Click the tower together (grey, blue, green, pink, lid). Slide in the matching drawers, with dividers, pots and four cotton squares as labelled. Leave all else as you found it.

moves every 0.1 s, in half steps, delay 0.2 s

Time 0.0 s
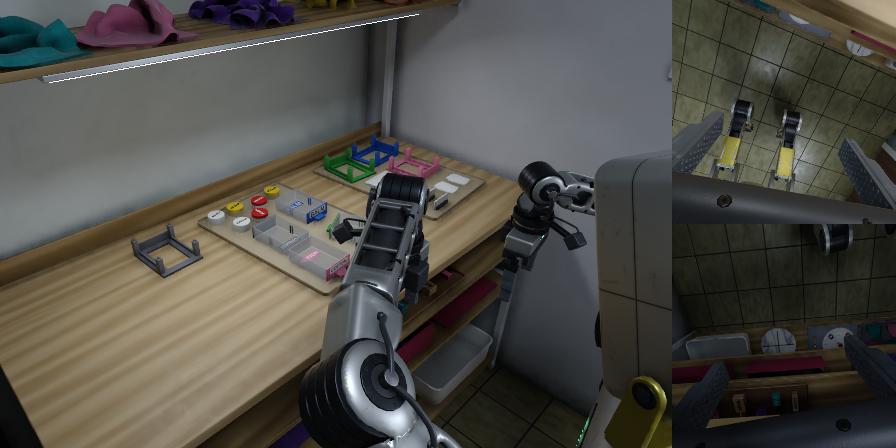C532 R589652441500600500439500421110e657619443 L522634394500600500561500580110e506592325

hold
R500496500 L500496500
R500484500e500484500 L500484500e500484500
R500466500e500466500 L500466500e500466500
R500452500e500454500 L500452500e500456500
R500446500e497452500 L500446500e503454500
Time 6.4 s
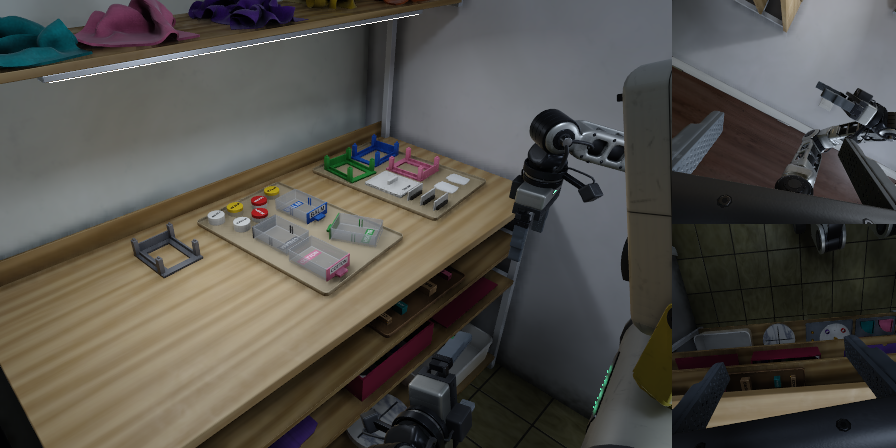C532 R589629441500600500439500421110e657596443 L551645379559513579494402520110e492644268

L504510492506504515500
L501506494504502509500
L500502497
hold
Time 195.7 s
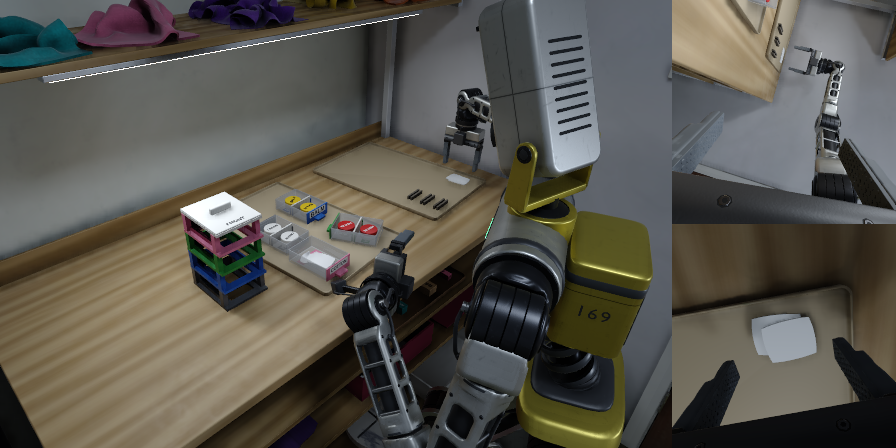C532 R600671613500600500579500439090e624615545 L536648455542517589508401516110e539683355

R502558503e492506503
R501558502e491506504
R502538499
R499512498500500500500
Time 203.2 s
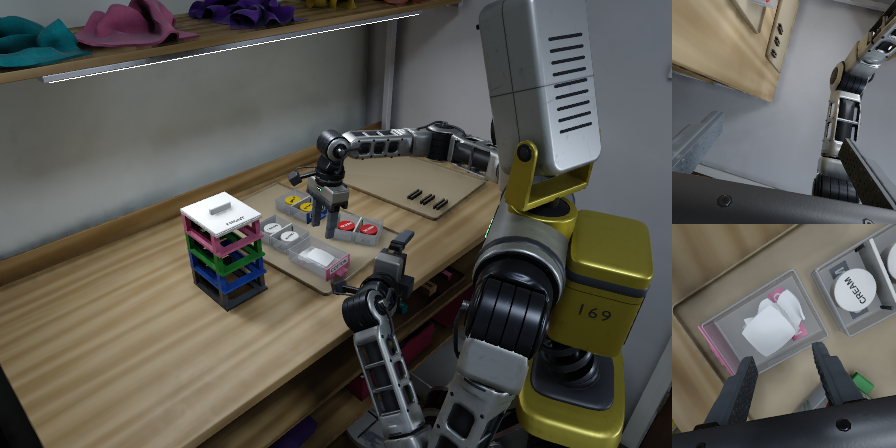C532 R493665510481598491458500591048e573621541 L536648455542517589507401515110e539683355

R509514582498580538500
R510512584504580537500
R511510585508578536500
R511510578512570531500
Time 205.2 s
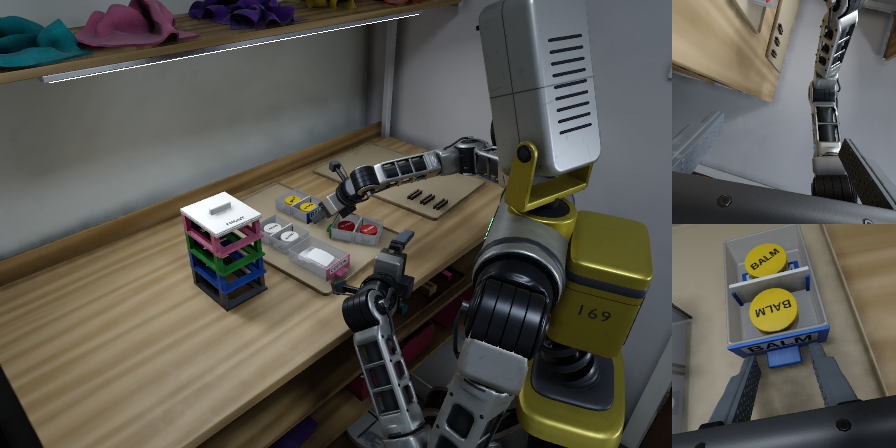C532 R490681550449574543564500577048e587631544 L536648455542517589508401516110e539683355

hold
hold
R500498500500500500460
R500498500500500500460
R500500500500500500464
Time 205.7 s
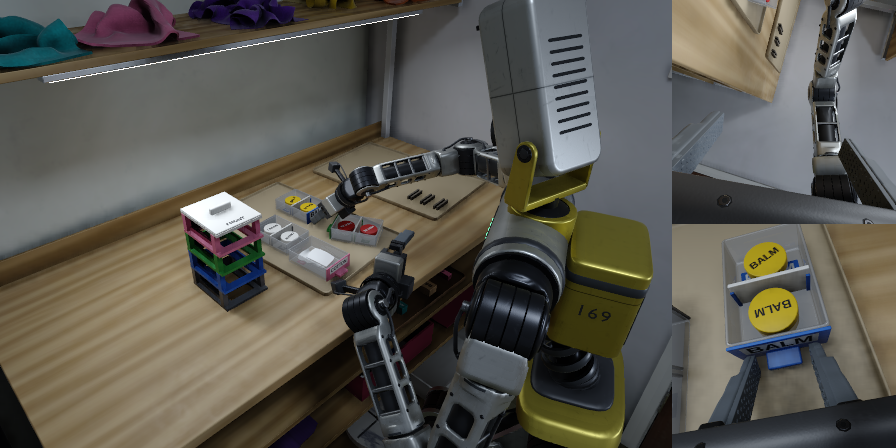C532 R490681550449574543564500577036e587631544 L536648455542517589508401515110e539683355

hold
R500496500
R500480500
R500460500500504500500
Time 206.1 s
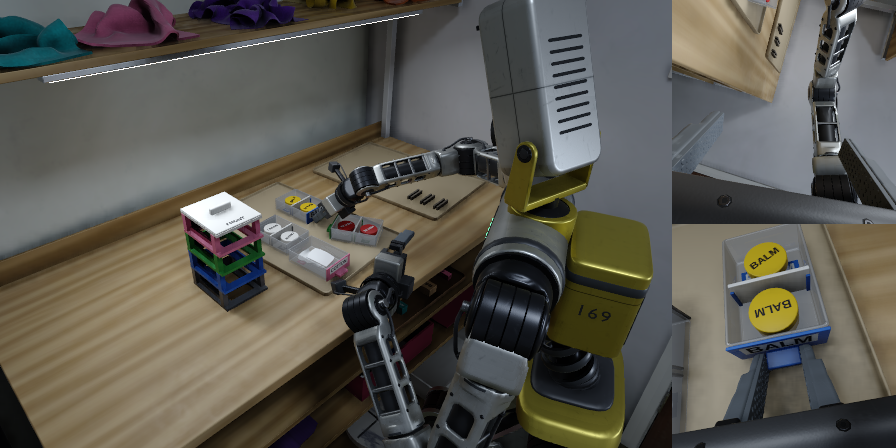C532 R490681550449575543564500577031e587631544 L536648455542517589507401516110e539683355

R501442502501516502500
R503430505501532502500
R505410507501556502500e443470489
R509390509500574500500
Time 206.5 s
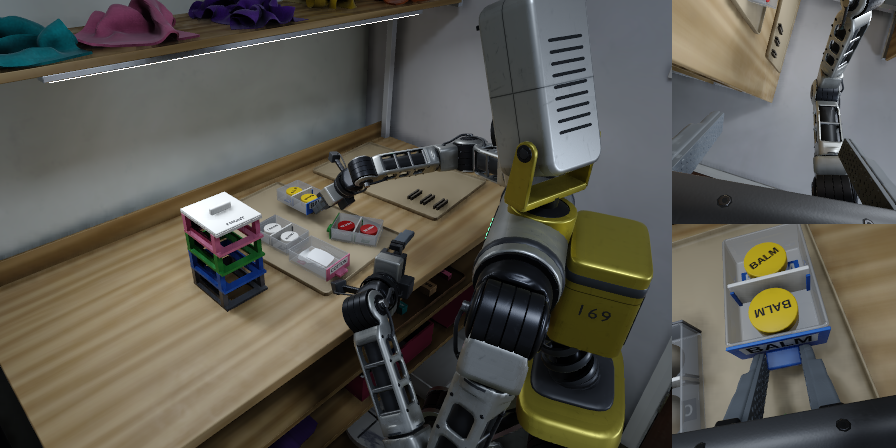C532 R490670551454575549573500569031e585628544 L536648455542517589508401516110e539683355

R512376506500584500500
R514374502500586500500e405418459
R514380500502582499500e418396453
R513386501503576500500e426390444
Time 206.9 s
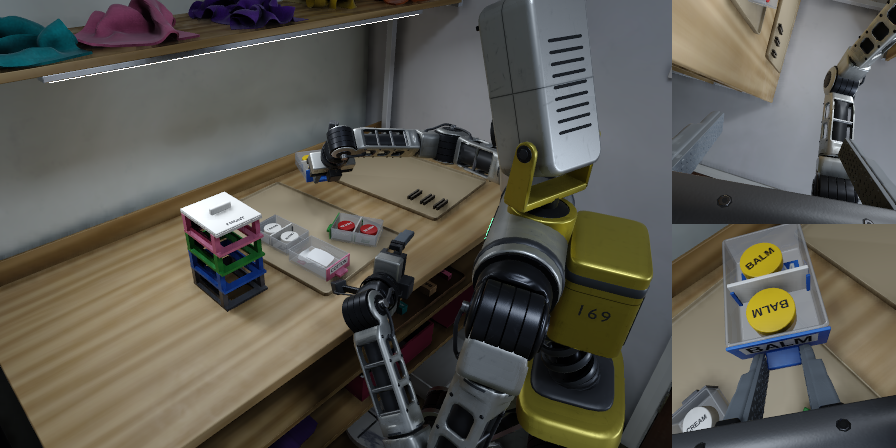C532 R492646552489575565599500517031e566617538 L536648455542517589508402516110e539683355

R510402497502566499500e443390437
R510416497502556499500e454396432
R509438499503540500500e471428445
R503466500504520502500e485466469
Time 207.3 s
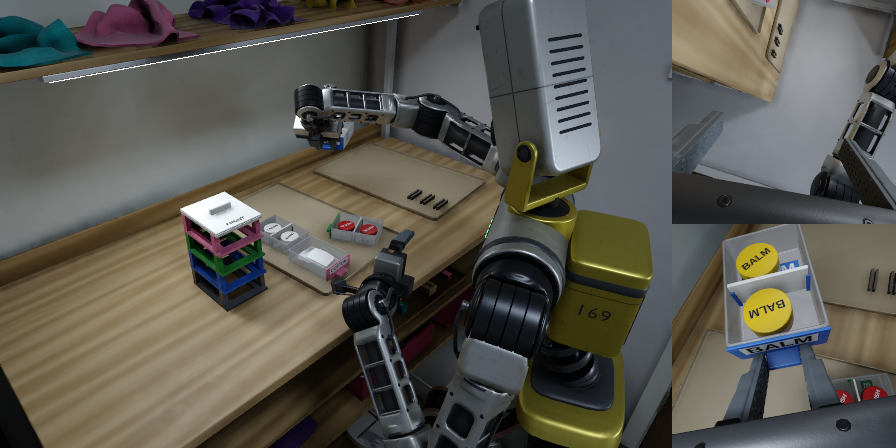C532 R495624551523575562594499467031e553594524 L536648455542517589507401515110e539683355

R500488500503506500500e494488487
R500498500
hold
hold
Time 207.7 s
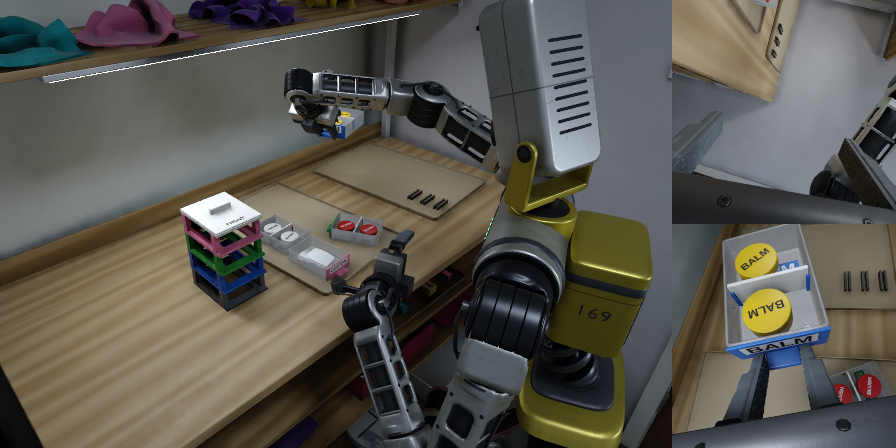C532 R495620551528574561591500458031e551589520 L536648455542517589507401516110e539683355

B500500501
B500500505
B500500512
B500500521
B500500530
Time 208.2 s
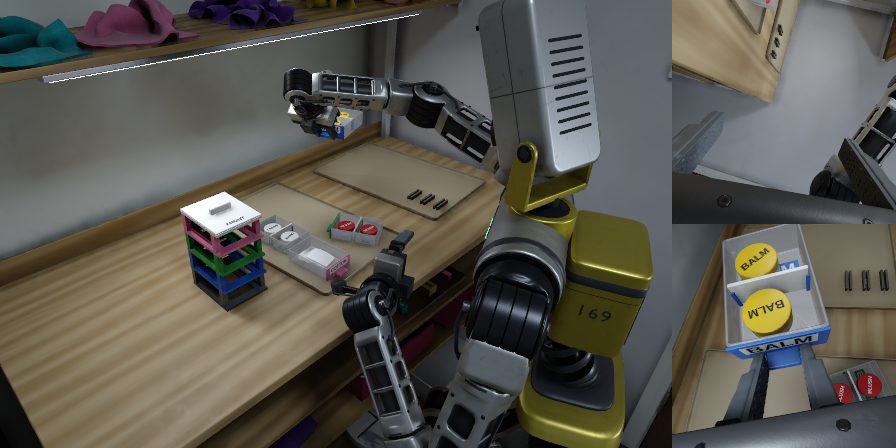C532 R493620550527574561591500459031e550589520 L536648454541517590507402516110e540683354

R499498498 B500500538
B500500545
R499500498 L499500498 B500500552
R499500498 B500500559
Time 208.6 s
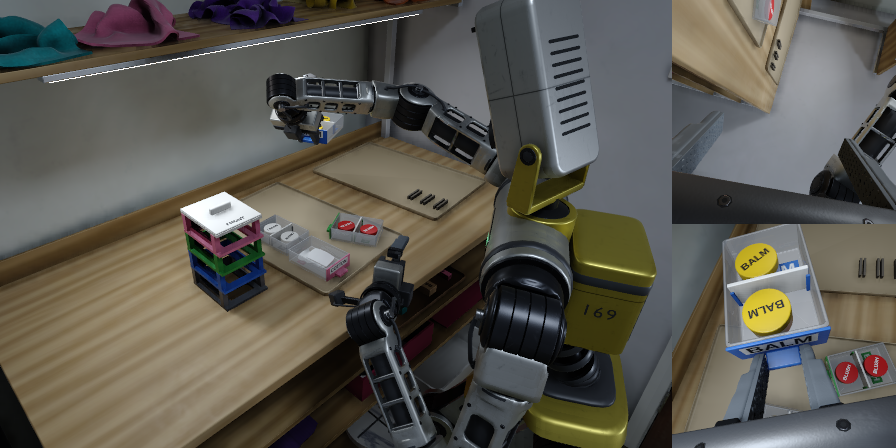C532 R482620540521574563595500468031e542589516 L533648449532517593506402516110e545683351

B500500565
R499498498 B500500570
R499498498 B500500574
B500500578
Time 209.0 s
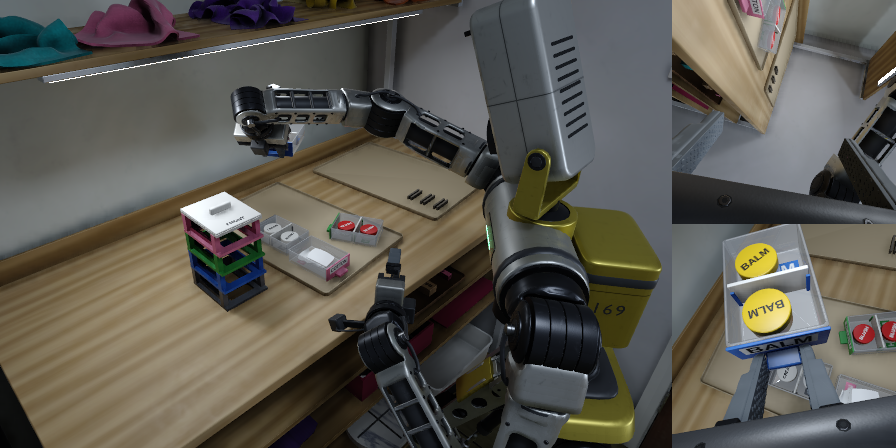C532 R461620518510574566599500486031e526589506 L528648437515517597503401517110e557683344

B500500580
B500500582
B500500583
B500500584
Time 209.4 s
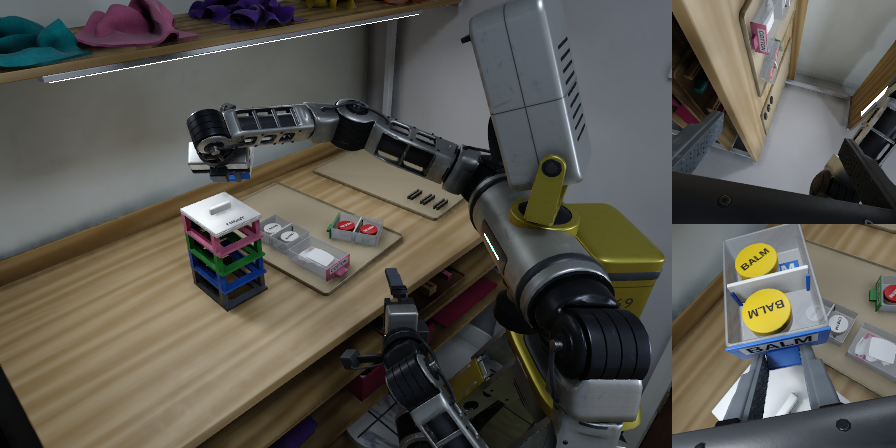C532 R439620480492574566599500512031e503589483 L525648420489517598498401517110e580683337

B500500583
B500500581
B500500578
B500500575
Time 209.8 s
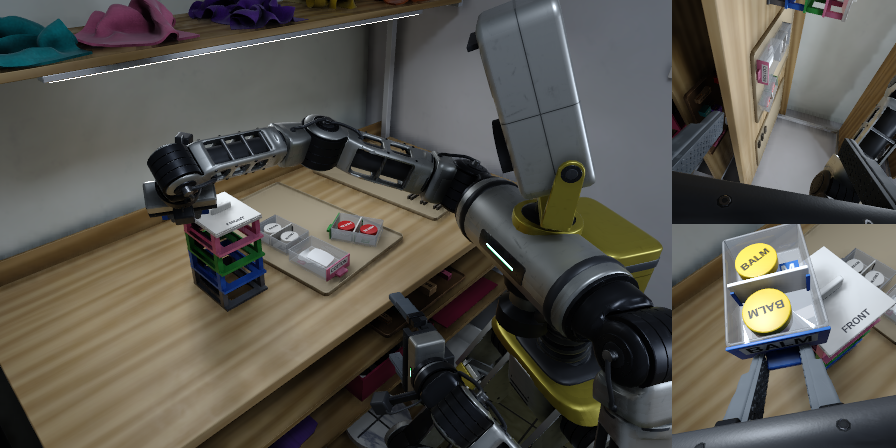C532 R430620445478574563594500534031e493589465 L526648405468517593494401516110e596683336

B500500571
B500500566
B500500560
B500500553
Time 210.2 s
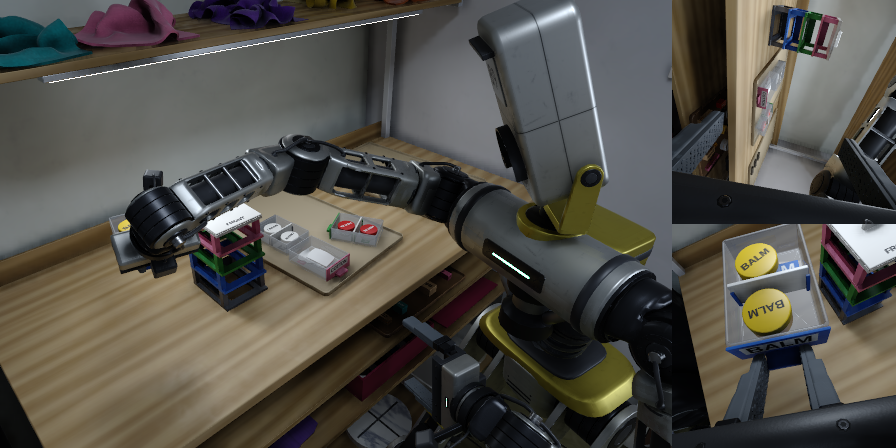C532 R428620405463574556583500555031e484589436 L531648389446517582491401514110e618683340

B500500547
R500498503 B500500539
B500500531
B500500523
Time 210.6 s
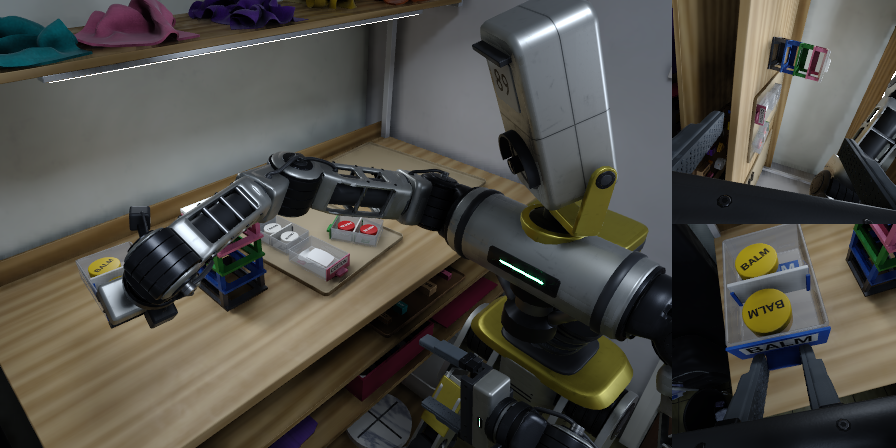C532 R432620381455574550574500567031e482589420 L536648381435517574489401513110e629683344

R500500503 B500500515
L500500503 B500500507
B495500501
B484500499
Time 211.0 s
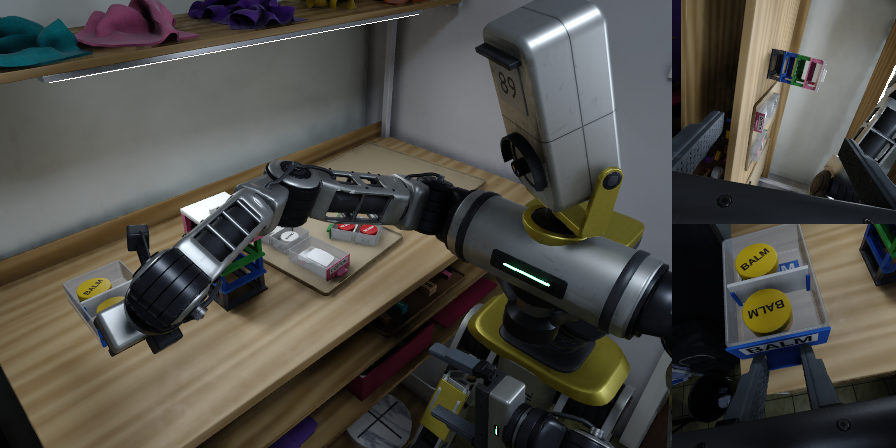C532 R433620374453574547571500571031e482589415 L538648378431517570488401512110e632683346

B472500500
B461500500
B451500500
B443500500
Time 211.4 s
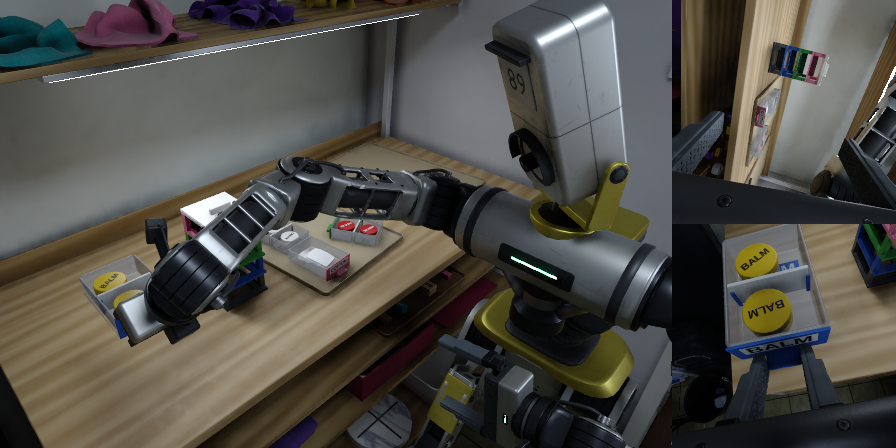C532 R441620381453574548571500570031e490589423 L545648386431517571488401512110e640683354

B438500500
B435500500
B434500500
B436500500
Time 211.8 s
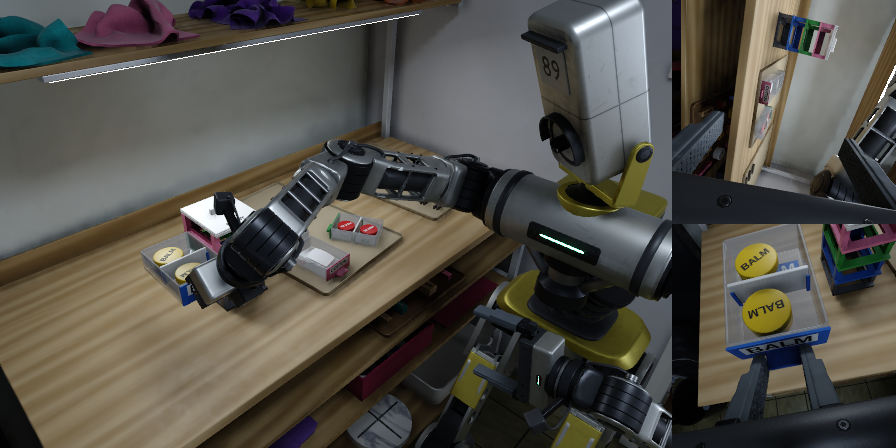C532 R459620400453574547571500570031e508589441 L564648404431517571488401512110e658683372

B440500500
B446500500
B454500500
B463500500
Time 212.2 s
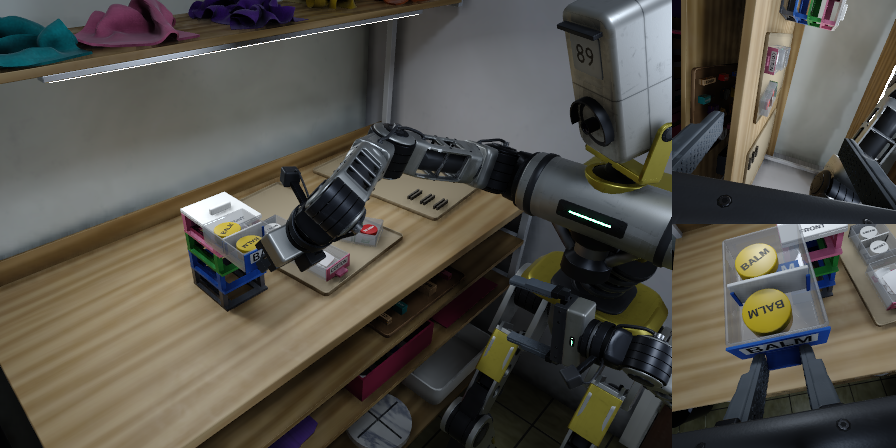C532 R478620418453574547571500570031e527589460 L583648423431517571488401512110e677683390

B474500500
B486500500
hold
hold
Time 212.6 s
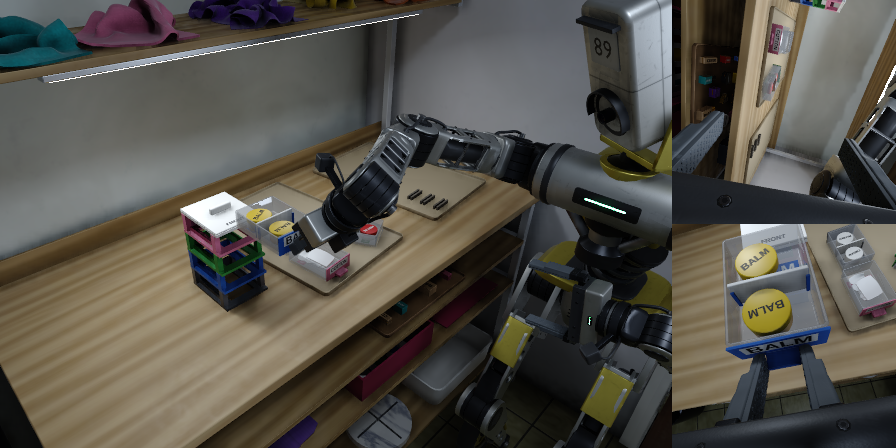C532 R487620427453574547571500570031e536589468 L592648431431517570488401513110e686683399

L499500498
hold
hold
hold
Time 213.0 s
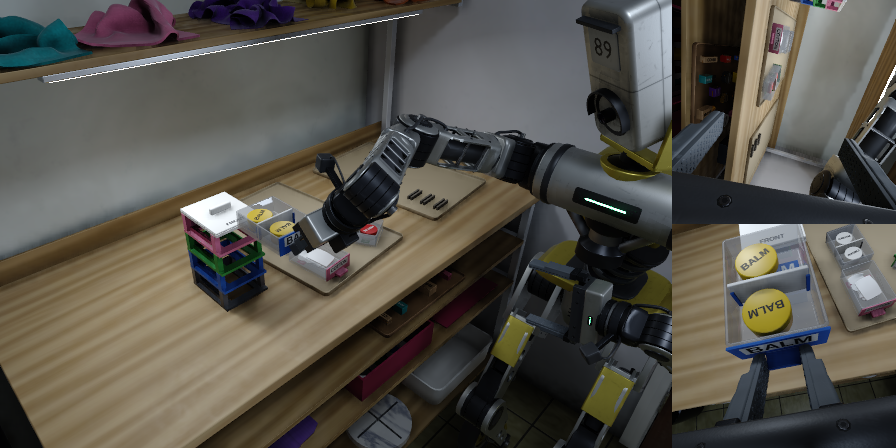C532 R487620426453574547571500570031e535589468 L591648431431517571488401512110e686683399

R500514503
R497536507e494502512
R494568512e490502517
R492596516e487510516
R489618520e483530517
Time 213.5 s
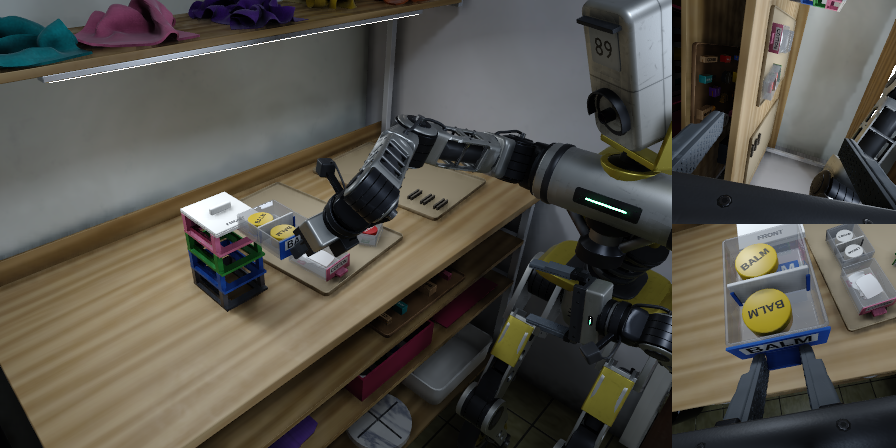C532 R486625427453574547571500570031e534590470 L591648431431517571488402512110e686683399

R488628521e480546514
R488624521
R491612519
R493586515
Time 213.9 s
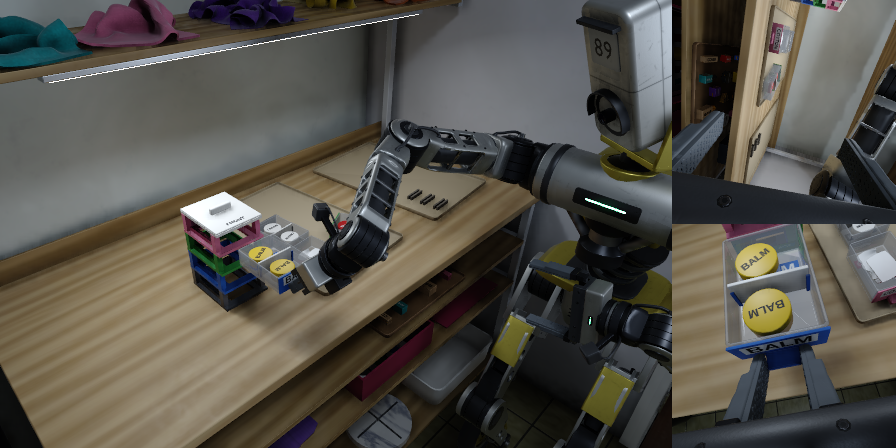C532 R484647431453574548571500570031e531595473 L591648431431517571488402512110e686683399

R496556508
R498524504
hold
R500498500
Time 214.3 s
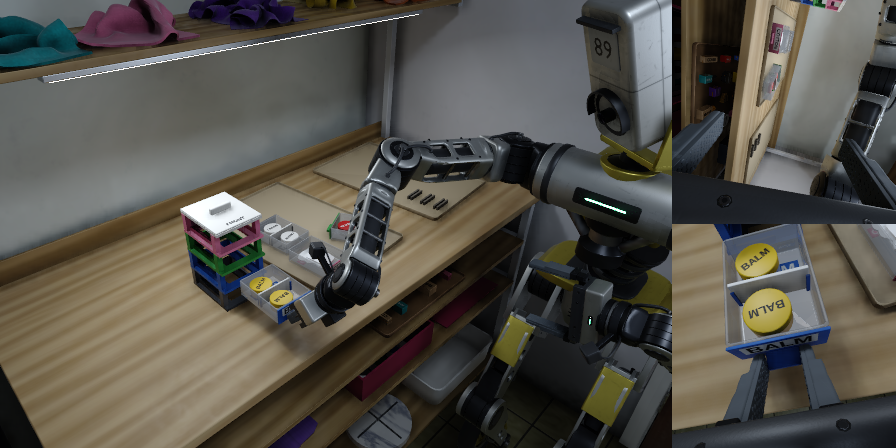C532 R483668434453574547571500570031e529605474 L591648431431517571488402512110e686683399

hold
hold
R484498516
R466498531
R459498539
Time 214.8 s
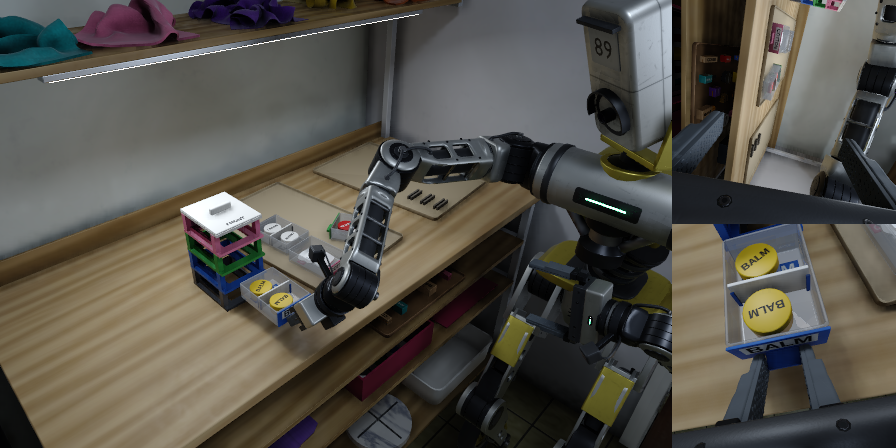C532 R482668435453574547571500571031e529605475 L591648431431517571488401512110e686683399

R464500535
R470498531
R476498525
R483498514
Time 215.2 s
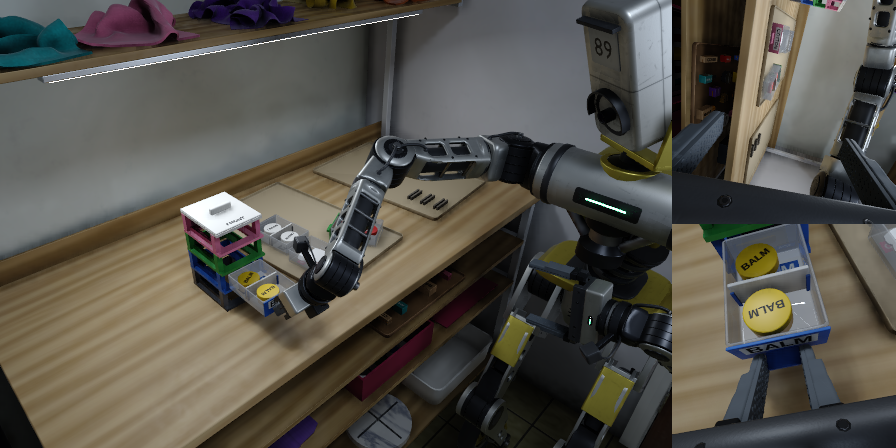C532 R474668443453575547571500570031e527605480 L591648431431517571488401512110e686683399

hold
R500500500503500500500
hold
hold
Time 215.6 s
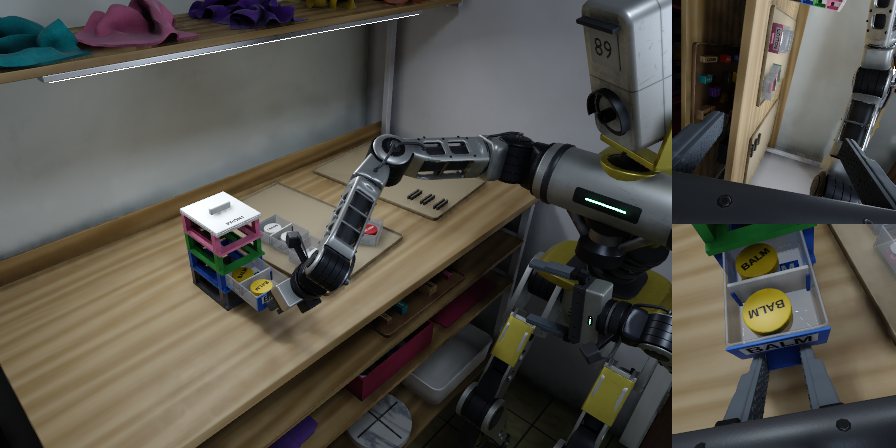C532 R472668445453574548571500570031e527605481 L591648431431517571488401512110e686683399

R501498502
hold
hold
R490500510
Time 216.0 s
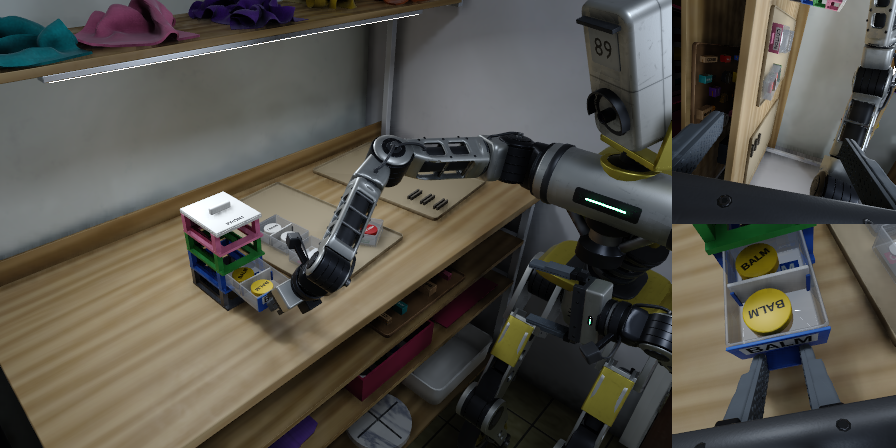C532 R472668445453574548571499570031e527605481 L591648431431517571488401512110e686683399

R478500521500498500500
R465500537
R453500548
R446500555500498503500
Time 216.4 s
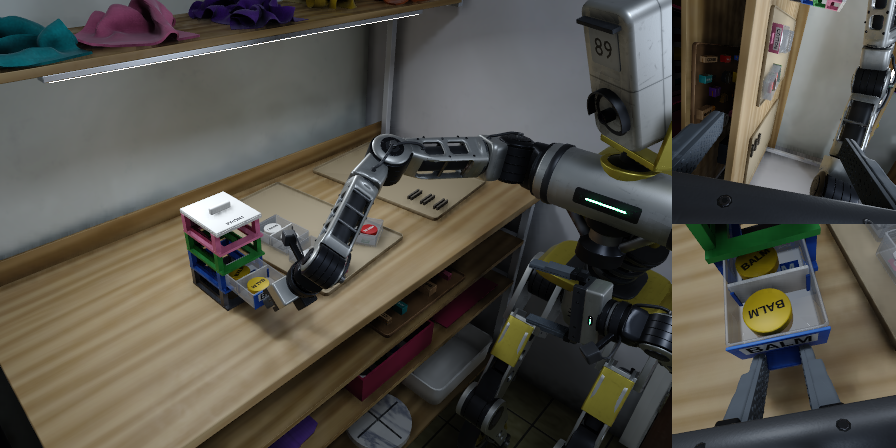C532 R467668449453574547570499571031e526606484 L591648431431517571488401512110e686683399

R446500555
R455498547
R464500535
R474500526501498502500
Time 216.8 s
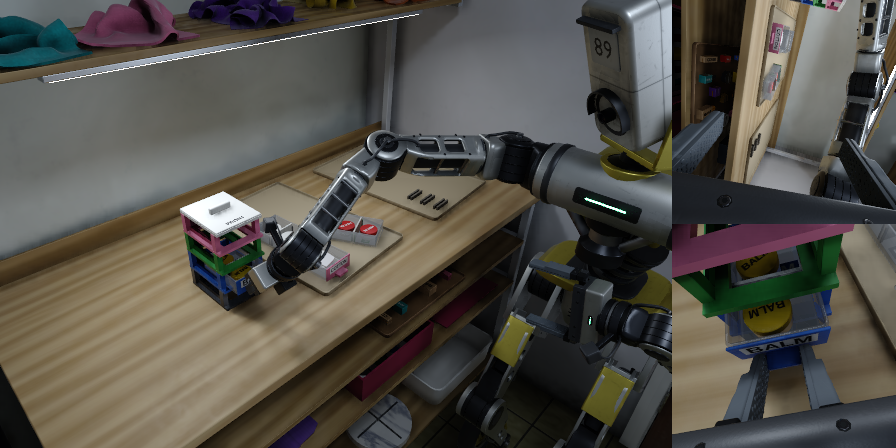C532 R456668461452574546570500572031e524607490 L591648431431517571488402512110e686683399

R483500517
R490500510
R495500506
R497500502
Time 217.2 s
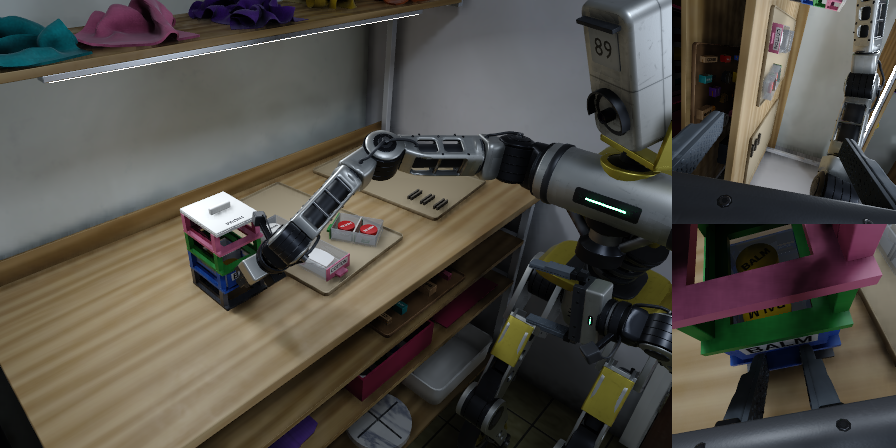C532 R452668465451574546569500572031e524607492 L591648431431517571488401512110e686683399

hold
hold
R500500500500500500500
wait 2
R500500500500500500515
